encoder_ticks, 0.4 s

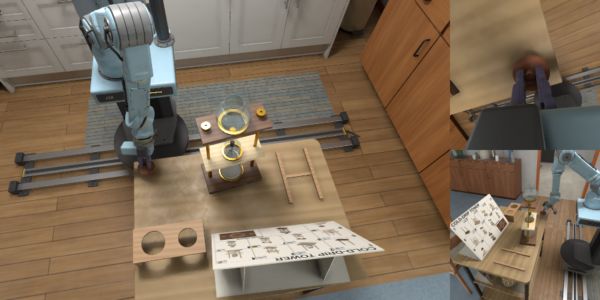R joints -27 51 -13 136 16 -36 34, 472 80 776, 46 -7 -89, -17 -98 -1, 16. Torso joints 530. Base. Camera 1002 275 1742, -49 8 -87, 15 99 0
1738,2629,1902,3599,2234,1639,2430,16,530,0,0,2048

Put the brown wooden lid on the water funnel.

1729,2587,1895,3604,2217,1678,2406,9,530,0,0,2048
